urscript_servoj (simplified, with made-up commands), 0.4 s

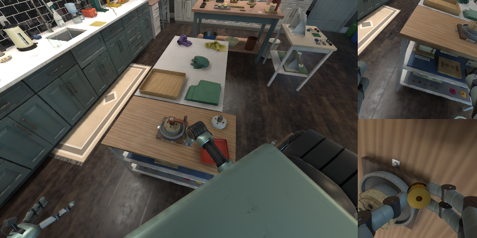R joints -9 9 104 5 -72 -151, 460 -291 104, 39 -5 -92, -82 44 -37, 20, tips 0 -19 145, 12 20 146, -12 17 146. L joints -29 53 94 127 -33 8, 429 367 180, 65 -57 -50, -56 -81 18, 126, tips 0 75 145, 12 -74 147, -12 -74 147. Torso joints 887. Base. Head -30 52. Camera 113 -36 842, 53 -31 -79, -50 -87 0
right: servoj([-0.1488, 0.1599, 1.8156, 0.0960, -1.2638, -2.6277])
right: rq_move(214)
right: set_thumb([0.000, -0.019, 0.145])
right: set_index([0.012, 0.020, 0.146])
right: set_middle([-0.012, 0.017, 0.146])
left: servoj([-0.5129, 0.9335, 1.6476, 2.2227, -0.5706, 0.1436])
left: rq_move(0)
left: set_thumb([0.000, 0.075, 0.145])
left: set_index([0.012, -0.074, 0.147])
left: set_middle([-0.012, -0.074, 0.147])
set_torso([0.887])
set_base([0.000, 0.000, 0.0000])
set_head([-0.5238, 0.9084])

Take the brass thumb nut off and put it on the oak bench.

right: servoj([0.0267, 0.1674, 1.4698, 0.1638, -1.4754, -2.6096])
right: rq_move(244)
right: set_thumb([0.000, 0.002, 0.135])
right: set_index([0.012, 0.000, 0.139])
right: set_middle([-0.012, 0.003, 0.141])
left: servoj([-0.5186, 0.9378, 1.6509, 2.2330, -0.5664, 0.1356])
set_base([0.000, 0.000, -0.0002])
